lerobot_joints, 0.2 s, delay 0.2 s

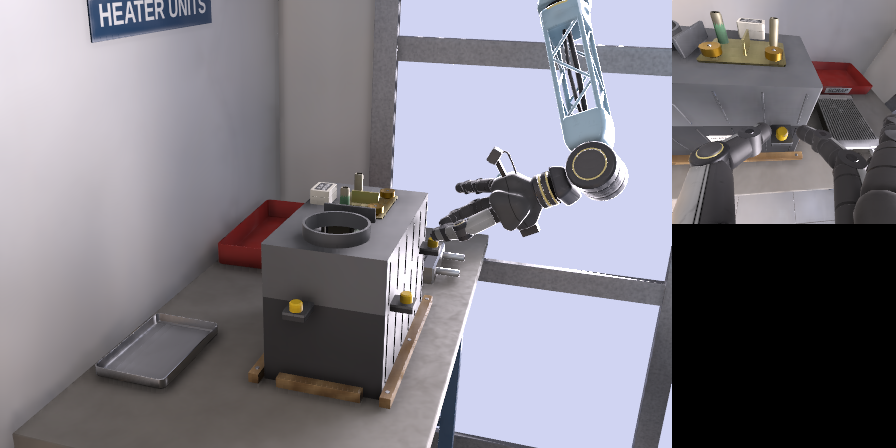R joints 56 72 35 137 7 -85 52, 603 -236 197, 74 -47 -49, -51 -86 5, 34, tips 0 -29 175, 30 124 157, 0 27 178, -30 124 157. Torso joints 657. Base. Camera 992 924 651, -15 -92 -35, -99 15 2
{"j1.pos": 55.8, "j2.pos": 72.1, "j3.pos": 34.7, "j4.pos": 137.3, "j5.pos": 7.1, "j6.pos": -85.3, "j7.pos": 52.4, "grip.pos": 22, "thumb_x.pos": 0.0, "thumb_y.pos": -29.4, "thumb_z.pos": 175.4, "index_x.pos": 30.3, "index_y.pos": 124.4, "index_z.pos": 157.2, "middle_x.pos": 0.0, "middle_y.pos": 27.4, "middle_z.pos": 178.2, "ring_x.pos": -30.3, "ring_y.pos": 124.4, "ring_z.pos": 157.3, "t1.pos": 657.3, "forward.pos": 0.0, "left.pos": 0.0, "turn_left.pos": 0.0}

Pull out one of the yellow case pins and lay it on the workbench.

{"j1.pos": 54.8, "j2.pos": 74.6, "j3.pos": 33.2, "j4.pos": 133.3, "j5.pos": 5.9, "j6.pos": -84.0, "j7.pos": 52.3, "grip.pos": 23, "thumb_x.pos": 0.0, "thumb_y.pos": -29.8, "thumb_z.pos": 175.6, "index_x.pos": 30.3, "index_y.pos": 124.6, "index_z.pos": 157.0, "middle_x.pos": 0.0, "middle_y.pos": 28.0, "middle_z.pos": 177.7, "ring_x.pos": -30.3, "ring_y.pos": 124.6, "ring_z.pos": 157.0, "t1.pos": 657.3, "forward.pos": -0.1, "left.pos": 0.0, "turn_left.pos": 0.0}
